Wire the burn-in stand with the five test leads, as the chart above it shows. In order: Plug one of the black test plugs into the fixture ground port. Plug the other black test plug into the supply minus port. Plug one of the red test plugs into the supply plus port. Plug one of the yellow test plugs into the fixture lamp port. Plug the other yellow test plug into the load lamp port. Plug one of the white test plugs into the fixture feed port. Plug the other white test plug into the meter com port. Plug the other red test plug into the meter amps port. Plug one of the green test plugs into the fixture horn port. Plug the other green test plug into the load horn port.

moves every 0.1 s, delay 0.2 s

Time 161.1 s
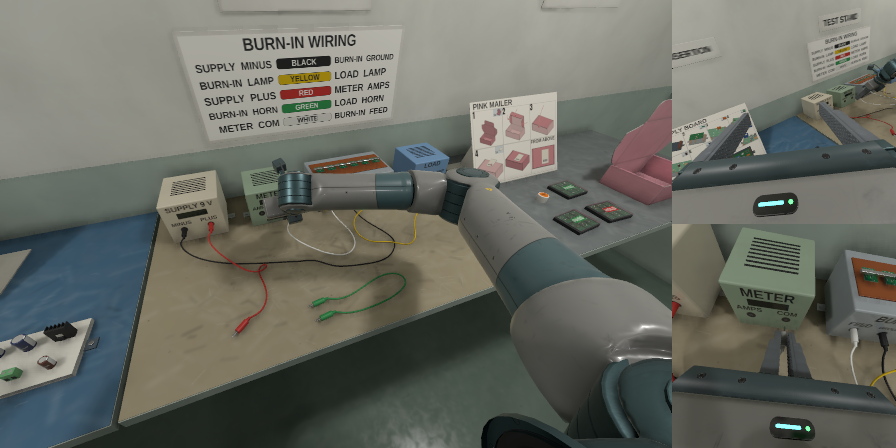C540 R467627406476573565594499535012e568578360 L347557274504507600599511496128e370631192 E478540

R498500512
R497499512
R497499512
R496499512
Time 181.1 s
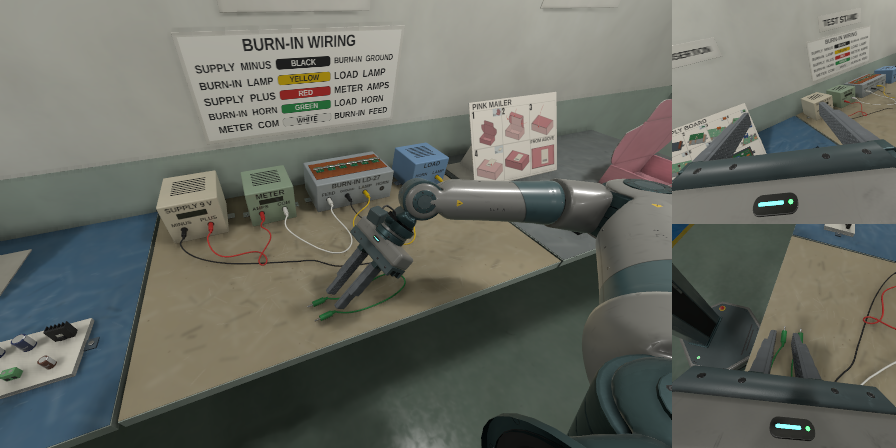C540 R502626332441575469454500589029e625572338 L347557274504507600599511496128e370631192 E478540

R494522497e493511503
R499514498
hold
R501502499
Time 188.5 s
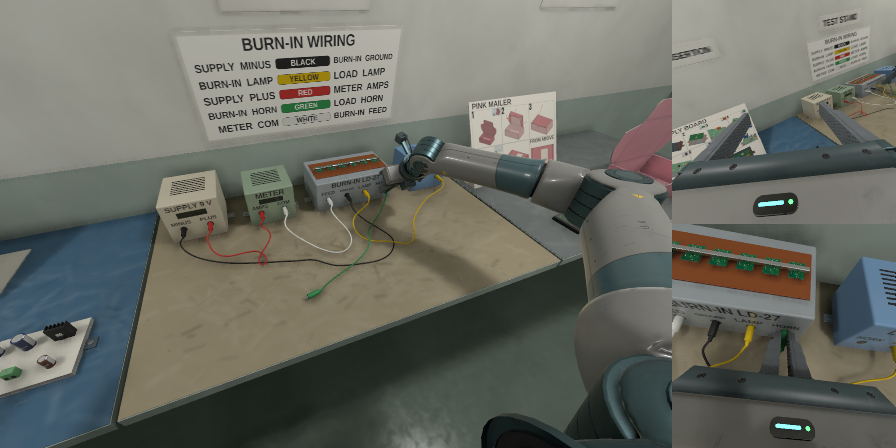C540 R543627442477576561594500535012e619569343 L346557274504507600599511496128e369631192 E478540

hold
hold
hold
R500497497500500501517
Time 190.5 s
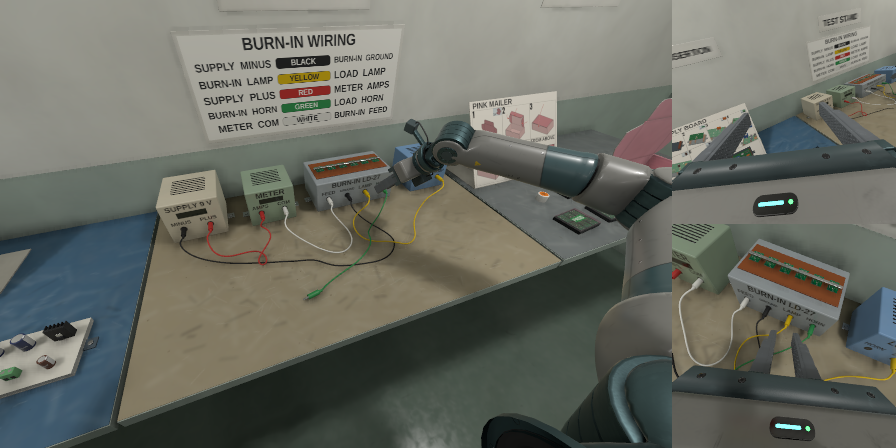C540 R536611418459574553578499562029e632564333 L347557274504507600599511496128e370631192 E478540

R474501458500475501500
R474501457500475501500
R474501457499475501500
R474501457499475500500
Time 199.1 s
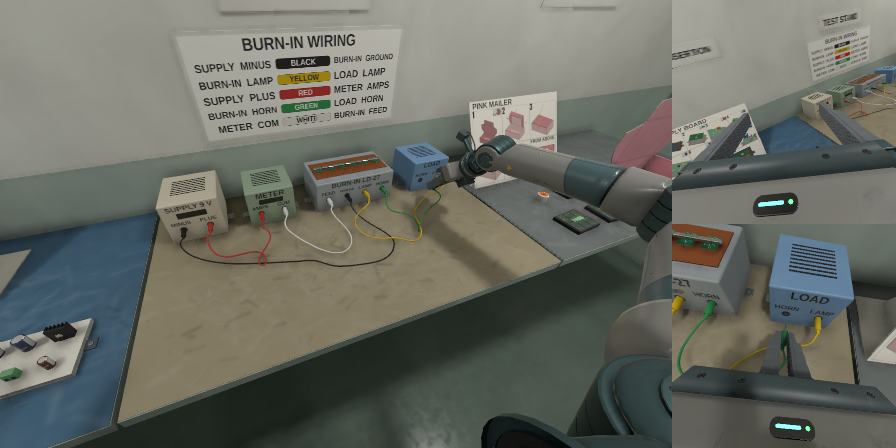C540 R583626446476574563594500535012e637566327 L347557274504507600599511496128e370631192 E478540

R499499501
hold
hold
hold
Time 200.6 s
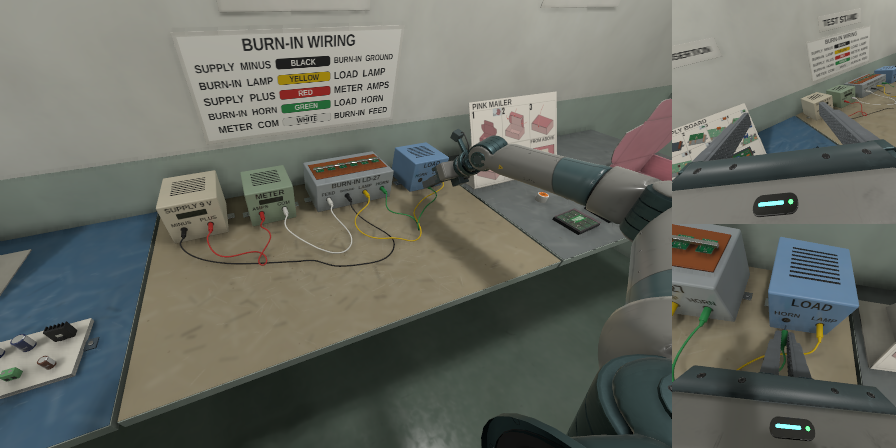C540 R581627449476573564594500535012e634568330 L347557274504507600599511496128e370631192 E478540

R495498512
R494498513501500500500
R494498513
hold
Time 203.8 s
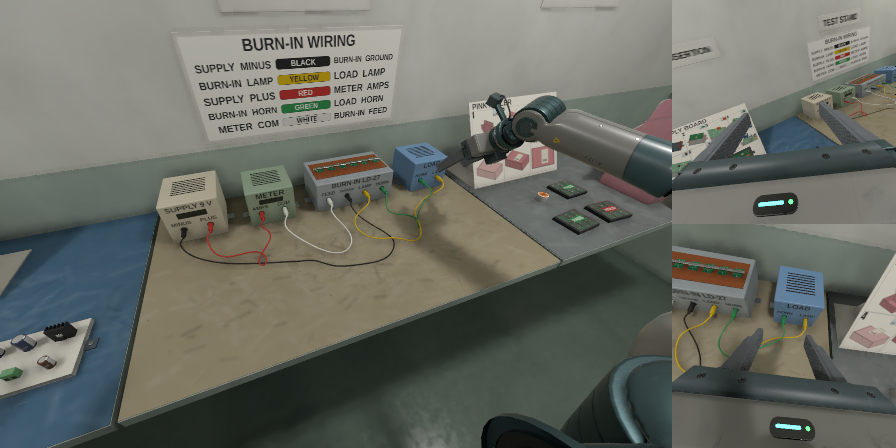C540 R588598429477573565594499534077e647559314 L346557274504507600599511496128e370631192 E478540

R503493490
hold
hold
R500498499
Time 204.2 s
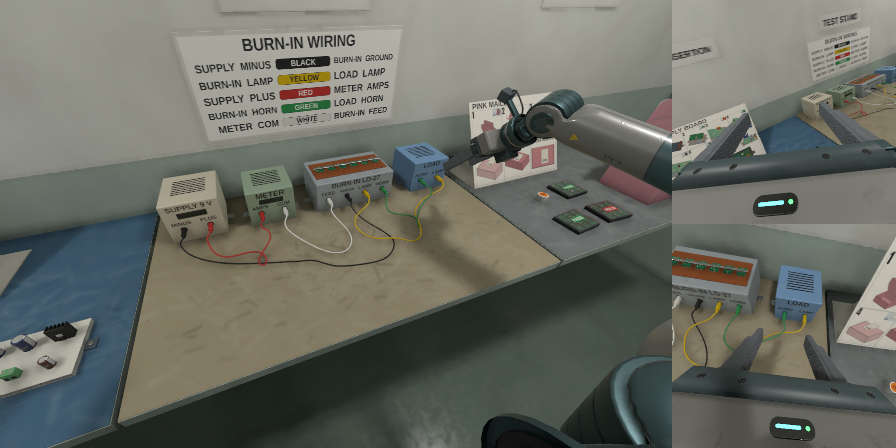C540 R590595424477573564594499534077e650558309 L346557274504507600599511496128e370631192 E478540

hold
hold
hold
hold
hold
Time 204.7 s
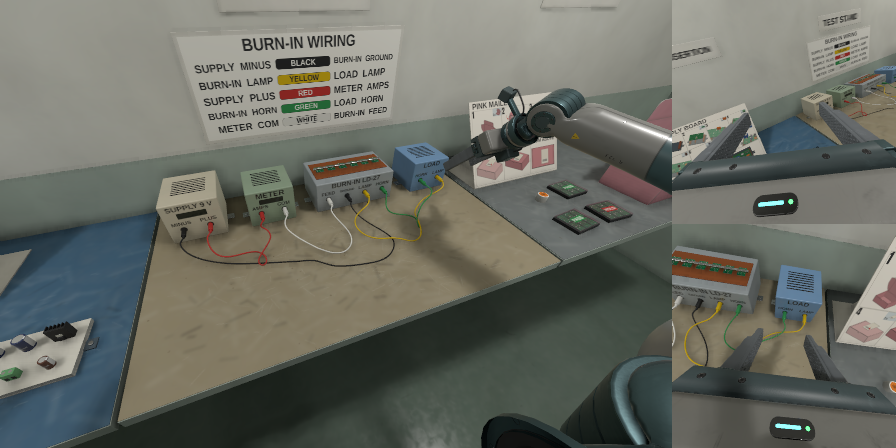C540 R590594424477573564594499535077e650558309 L346557274504507600599511496128e370631192 E478540

hold
hold
hold
hold
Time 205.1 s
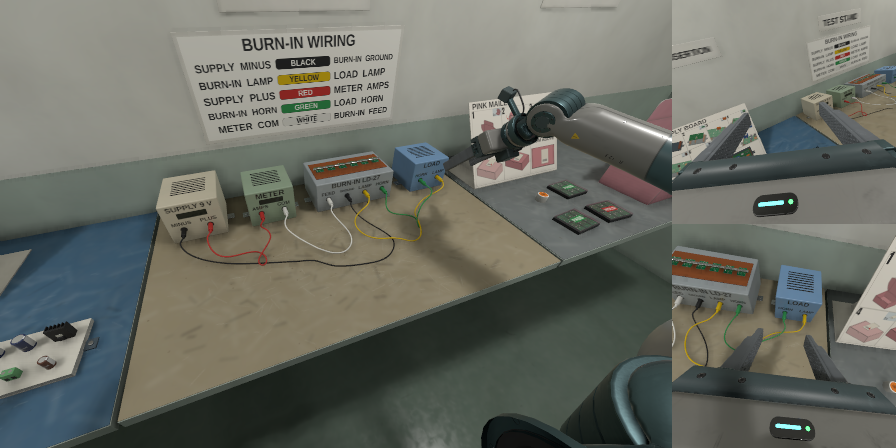C540 R590594424477573564594499535077e650558309 L346557274504507600599511496128e370631192 E478540

hold
hold
hold
hold
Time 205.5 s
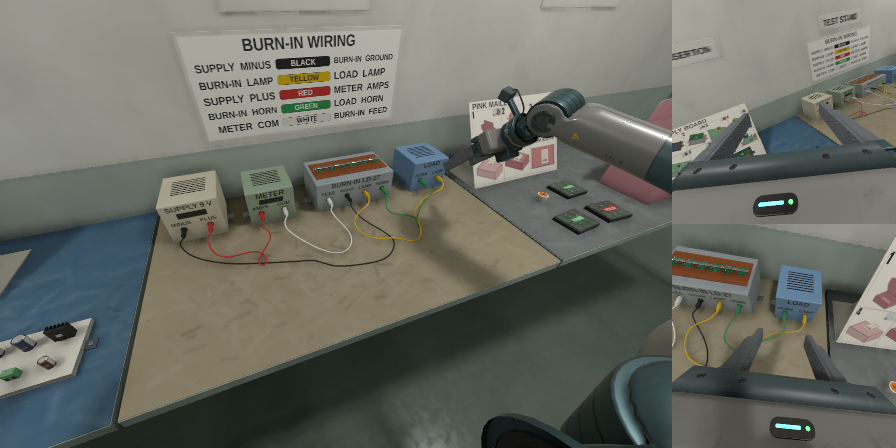C540 R590594424477573564594499535077e650558309 L346557274504507600599511496128e370631192 E478540

done
